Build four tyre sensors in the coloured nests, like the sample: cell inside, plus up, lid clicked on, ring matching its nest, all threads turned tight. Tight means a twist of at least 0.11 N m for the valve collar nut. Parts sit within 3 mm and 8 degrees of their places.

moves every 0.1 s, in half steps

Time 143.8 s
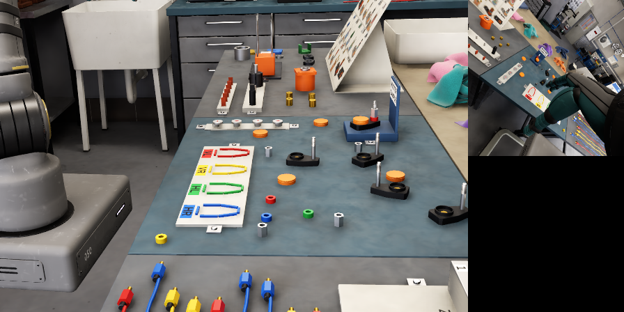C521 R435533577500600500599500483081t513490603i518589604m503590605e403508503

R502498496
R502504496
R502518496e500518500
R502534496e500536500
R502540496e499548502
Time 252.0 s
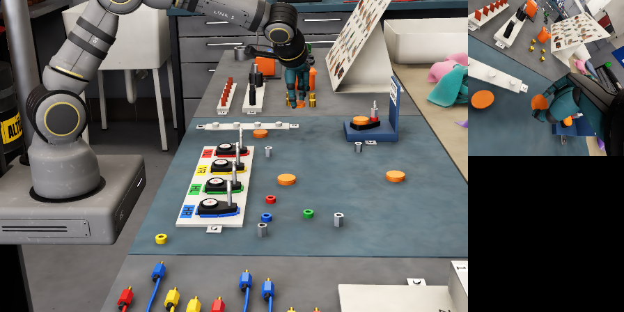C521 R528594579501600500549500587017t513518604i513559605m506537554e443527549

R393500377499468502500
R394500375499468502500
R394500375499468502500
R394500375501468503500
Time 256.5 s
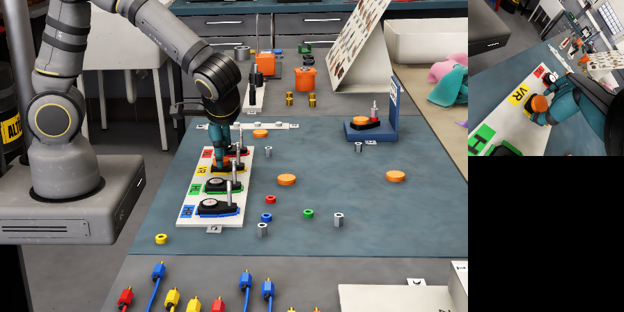C521 R488607533500600500509500600028t513511604i513567605m506537560e429519535

R501496498
R501486494
R500476487
R498478468
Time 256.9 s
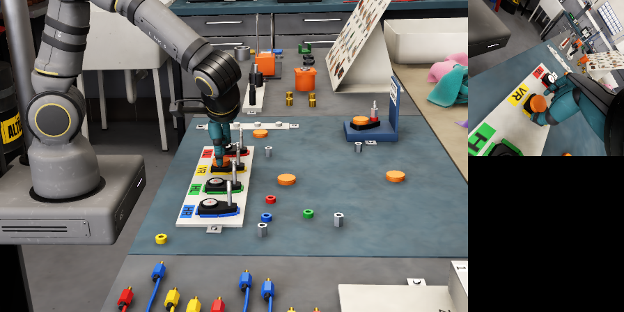C521 R488605532500600500509500600028t513511604i513567605m506536562e428519535

R496490454
R496504458
R497516474
R500520491
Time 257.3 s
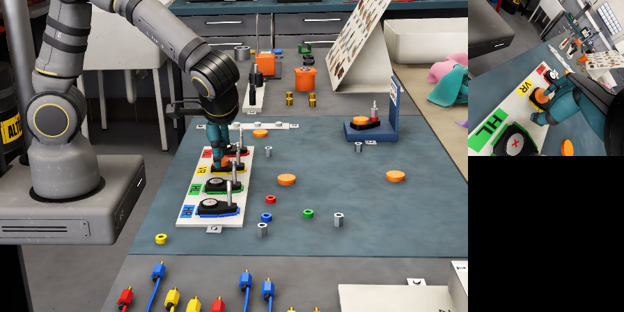C521 R487605526500600500509500600028t513511604i513567605m506536562e430520534

R501520498
R501520498
hold
hold
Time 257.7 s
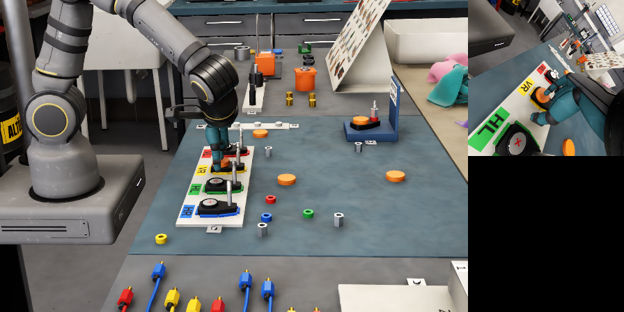C521 R487606525500600502509498600028t513511604i512568605m506536562e431520534

hold
R503496499i500499501
R505472504496498500500
R513446528496492500500
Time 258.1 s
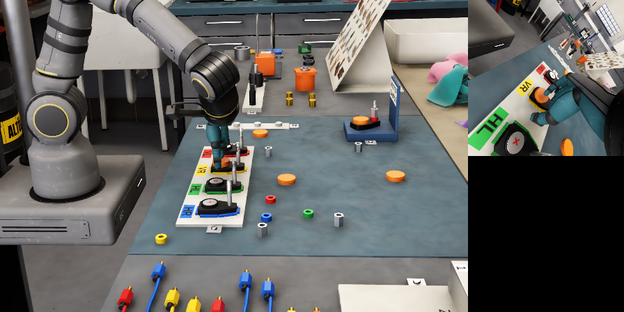C521 R487604526500600501509499600028t513511604i512567605m506536562e430520534

R524428561498482499500
R537444598500470500500
R550470627500462500500i500501500
R554490644500456500500
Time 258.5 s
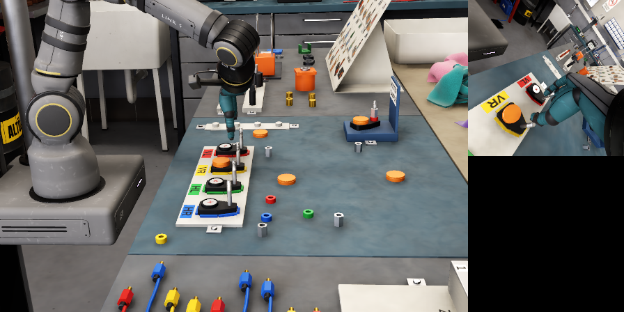C521 R494595543500600500491500600028t513511604i512567605m506536562e429519536

R556498650500454500500
R555500651500454500500
R556502650502456501500e571540555
R553508646503458499500
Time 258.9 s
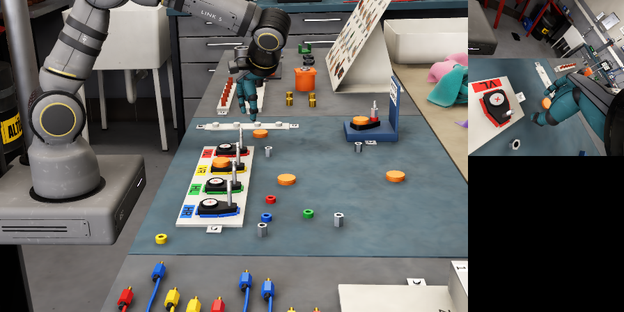C521 R503595568499600499464500593028t513511604i512568605m506536562e440524544

R549518633503460499500
R535534597501470498500
R522546555501482498500
R509536522
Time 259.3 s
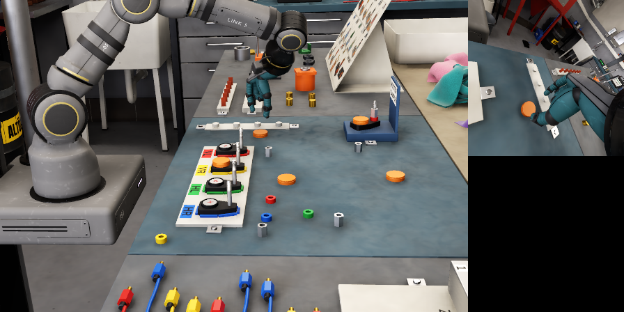C521 R509601584500600499449500586028t513511604i512568605m506536562e450533552

R504520506
hold
hold
hold
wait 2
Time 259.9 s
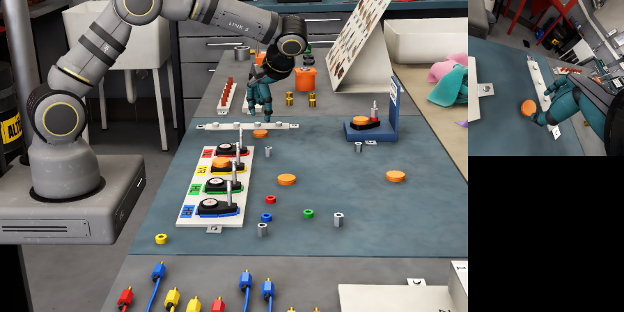C521 R509602585500600500449500586028t513511604i512568605m506536562e451534552

hold
R500498496
hold
hold
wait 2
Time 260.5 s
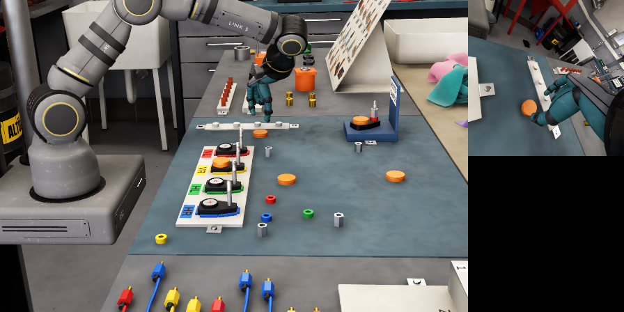C521 R509602585500600500449500586028t513511604i512568605m506536562e451534552

R501522498
R501544498
R499556497
R499550497
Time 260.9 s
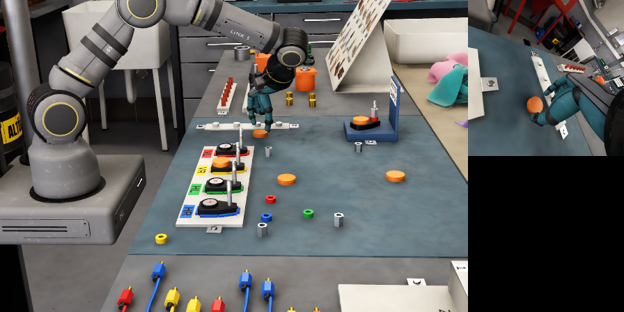C521 R509609585500600500449500586028t513511604i512568605m506536562e453535552

R498532499
R500516500
hold
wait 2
Rt500505500i500495500
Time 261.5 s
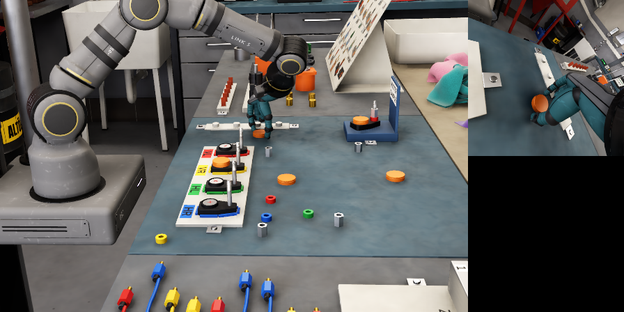C521 R509612585500600500449500586028t513511604i512568605m506536562e454536553

hold
Rt500505500i500495500
Rt500504500i500494500
Rt500504500i501494500
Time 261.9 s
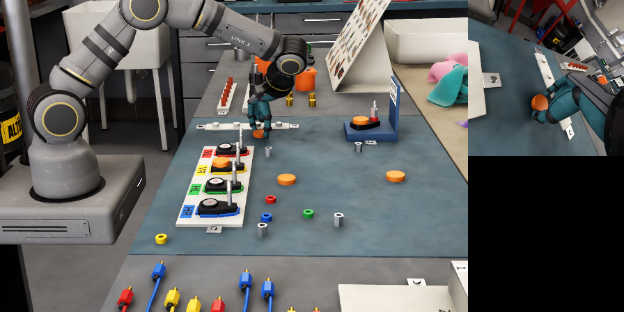C521 R509612585500600500449500586021t513516604i512563606m506536562e454536553

Ri501494500
Rt500501500i501497499
Rt500506499i500493498m500500499
Rt501511498i501489497m500500497
